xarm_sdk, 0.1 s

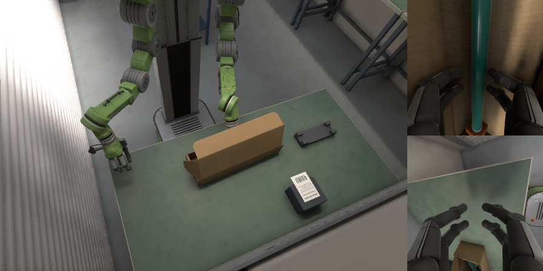R 503 -450 960, 36 10 -93, -92 17 -34, 26, tips 19 -21 146, 18 21 146, -18 21 147, -18 -21 147. L 626 29 912, 63 0 -78, -78 -2 -63, 44, tips 19 30 147, 18 -29 146, -18 -30 146, -18 30 146. Base. Camera 971 -339 1936, -43 22 -88, 39 92 4
right.set_servo_cartesian([502.8, -450.4, 960.1, -159.8, 8.6, -97.2])
right.set_gripper_position(174)
right.move_thumb(18.6, -21.1, 146.3)
right.move_index(18.4, 20.7, 146.5)
right.move_middle(-18.4, 20.6, 146.8)
right.move_ring(-18.4, -20.5, 146.6)
left.set_servo_cartesian([626.0, 29.2, 911.5, -141.1, -0.5, -88.9])
left.set_gripper_position(294)
left.move_thumb(19.0, 30.3, 146.7)
left.move_index(18.4, -29.4, 146.0)
left.move_middle(-18.4, -29.7, 146.0)
left.move_ring(-18.4, 29.9, 146.3)
base.move(0.0, 0.0, 0.0)

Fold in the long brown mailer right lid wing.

right.set_servo_cartesian([502.7, -450.2, 960.2, -159.8, 8.5, -97.2])
right.set_gripper_position(177)
right.move_thumb(18.6, -21.3, 146.3)
right.move_index(18.4, 21.0, 146.6)
right.move_middle(-18.4, 21.0, 146.9)
right.move_ring(-18.4, -20.9, 146.7)
left.set_servo_cartesian([623.8, 29.0, 928.0, -135.9, 0.1, -88.9])
left.move_thumb(18.9, 30.3, 146.8)
left.move_index(18.4, -29.6, 146.1)
left.move_middle(-18.4, -29.7, 147.0)
left.move_ring(-18.4, 30.3, 146.4)
base.move(-0.1, 0.1, 0.0)
